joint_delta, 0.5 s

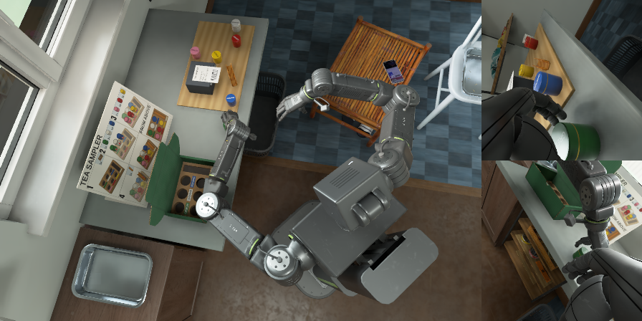R joints 44 60 -38 118 87 -73 -17, 453 -197 945, 0 0 -100, 45 89 0, 81, tips 13 -10 103, 18 89 104, 3 90 105, -11 90 102, -24 88 86. L joints 69 15 -80 79 33 -62 20, 631 -3 856, 29 31 -91, -73 68 0, 58, tips 13 -4 105, 20 -74 105, 5 -75 105, -8 -34 55, -18 -33 50. Torso joints 680. Base. Camera 103 218 2095, 29 -12 -95, -65 -75 -10

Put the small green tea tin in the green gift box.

Rt500500500i500500500m500500500r500500500l500500500 L499502500504499499501482t500489500i500512500m500512500r500500499l500500500 B500500500
